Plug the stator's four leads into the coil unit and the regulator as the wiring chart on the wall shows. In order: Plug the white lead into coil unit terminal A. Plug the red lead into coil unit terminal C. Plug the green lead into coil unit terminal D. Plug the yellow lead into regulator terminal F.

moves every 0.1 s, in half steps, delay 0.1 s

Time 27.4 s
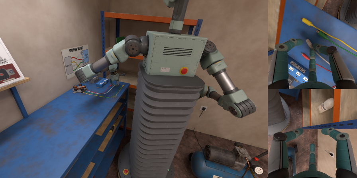C529 R629648475470580553568479570059t500462646i532519647m468519647e649586376 L467637510513593535567518428024t500510647i534480646m491495647e425582430

hold
hold
hold
hold
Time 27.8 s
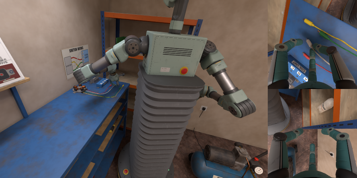C529 R629648475470580552568479570059t500462646i532519647m468519647e650586376 L467636510514591540567521429024t500510647i534480646m491495647e425581426

Li491505500
Li485509501
Li485509501
Li488507500
hold
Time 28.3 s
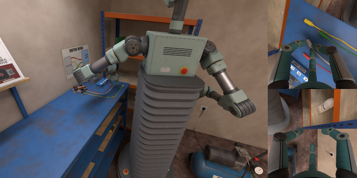C529 R629648475470580552568479570059t500462646i532519647m468519647e650586376 L467636510514591540567521429015t500510647i522487648m491495647e425581426

hold
hold
hold
hold
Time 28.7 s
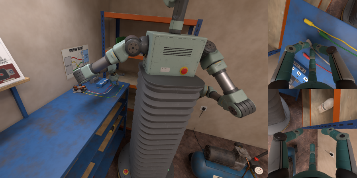C529 R629648475470580552568479570059t500462646i532519647m468519647e650586376 L467636510514591540567521429009t500510647i515491647m491495647e425581426

L494478500492510506500i495503500
L486456500483520515500
L468432505472534523500i495503500
L452418510464544529500t500496498i496502497m505503497
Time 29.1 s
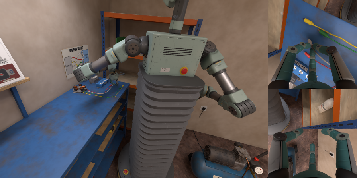C529 R629648475470580553568479570059t500462646i532519647m468519647e650586376 L466633510513593535562520424007t500510647i512493647m491495647e424579428

L430416516460550534500t500490495i490506493m512507493
L413422519456554535500t500489494i489507492m514508491
L393434517456556535500t500492496i493504496m511506494
L379448512456554535500t500494497i496502498m509505495e498454569
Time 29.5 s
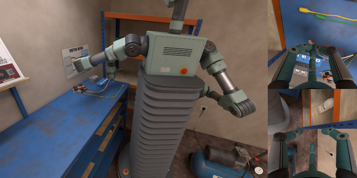C529 R629648476470580552568479570059t500462646i532519647m468519647e650586376 L456622512503599514539512408001t500508646i507496644m492496646e420569442

L367468501458552532500
L365486491463548531500t500493496i495503497m510506494
L382506488468538525500t500492496i494504497m511506494
L406516488476528519500
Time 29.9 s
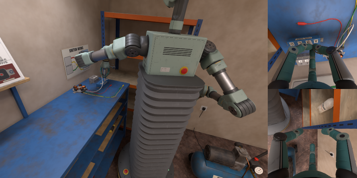C529 R629648475470580552568479570059t500462646i532519647m468519647e649586376 L436618512487599494512496401001t500508646i507496644m492496646e419563450

L442516492485518513500
Lt500495498i497502499m508504496
L490502496i498501499m507504496
Lt500496498i499501499m506504497
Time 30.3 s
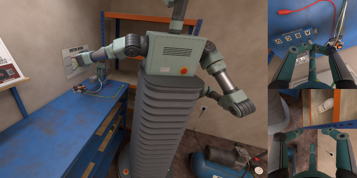C529 R628648475470580552568479570059t500462646i532519647m468519647e649586376 L426620511480597487503487401001t500508646i508496645m492495646e419563451

Lt500497499i499500500m505503498
hold
Li499500500
Li500501500m504502498
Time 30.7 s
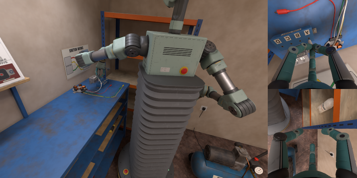C529 R629648475470580552568479570059t500462646i532519647m468519647e649586376 L426620511479597487502487401002t500509647i508495645m492495647e419563451

L501498499t500498499i501500500
L501504499500500503500m503502498
L503510500497500506500
L503514500495500509500
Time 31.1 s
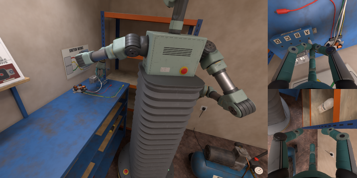C529 R629648475470580552568479570059t500462646i532519647m468519647e649586376 L426621511479597487502487401003t500509647i509495645m492495647e419563451

L503514500495500509500m503502499
L500512500
L501512499i500500501
L501510499499500501500
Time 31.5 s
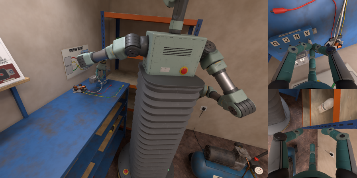C529 R629648475470580552568479570059t500462646i532519647m468519647e649586376 L426623511475596485503485401003t500509647i509495645m492495647e421564453

L503508500
L500508500
L499510499
L498510496
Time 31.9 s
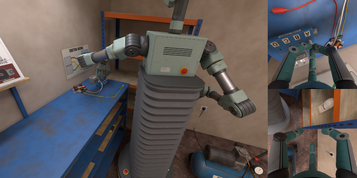C529 R629648475470580553568479570059t500462646i532519647m468519647e649586376 L426624511475595484503485401003t500509647i509495646m492496647e421565453

L500512492
L501512493
L503512494
L501512496
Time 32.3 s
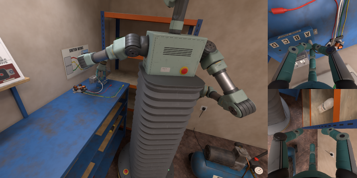C529 R629648475470580552568479570059t500462646i532519647m468519647e649586376 L426625511475595485503485401003t500509647i509495646m492496647e421566453

L498514496
hold
hold
hold
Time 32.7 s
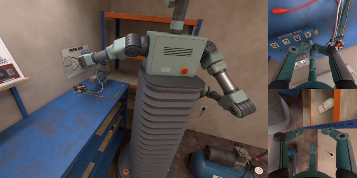C529 R629648475470580552568479570059t500462646i532519647m468519647e649586376 L426625511475596485503485401003t500509647i508495645m491496647e421566453

L496514493
L495518490e505516494
L495522490
L495526490
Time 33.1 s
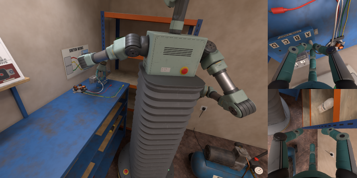C529 R629648475470580552568479570059t500462646i532519647m468519647e650586376 L426626511475596485503485401003t500510647i508495644m490496648e422566453

L496524493
L498524493
L503528494
L503530494
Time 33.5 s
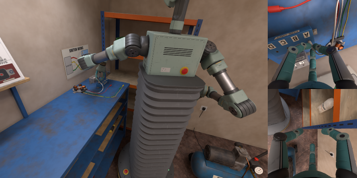C529 R629648475470580553568479570059t500462646i532519647m468519647e650586376 L425627511474595485503485401006t500509647i510494646m489496648e422568452

hold
hold
hold
hold
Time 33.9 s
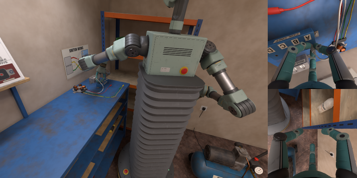C529 R629648476470580552568479570059t500462646i532519647m468519647e650586376 L425631511475595484503484401009t500511648i512494647m488495649e423569452

L501504499
L504502501
L504498501
L504492501
